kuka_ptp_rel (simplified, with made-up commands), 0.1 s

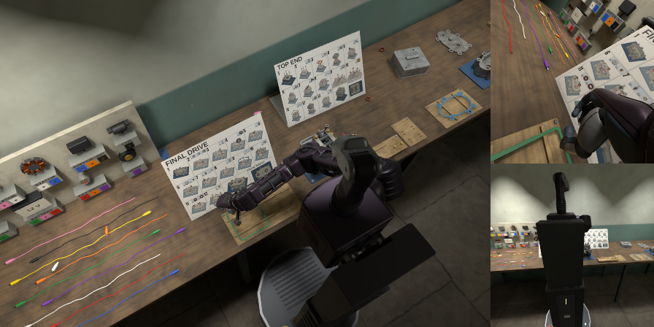R joints 51 -3 -103 82 16 -61 72, 382 202 60, 0 0 -100, 81 58 0, 9, tips 15 24 90, 15 55 91, 5 36 62, -8 34 55, -17 33 50. Torso joints 798. Base. Camera -144 332 1407, 44 -19 -88, -49 -87 -5

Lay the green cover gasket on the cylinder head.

PTP_REL {A1 -1.26, A2 -0.08, A3 0.66, A4 -1.39, A5 -0.85, A6 0.85, A7 -0.93}
GRIP(9.4)
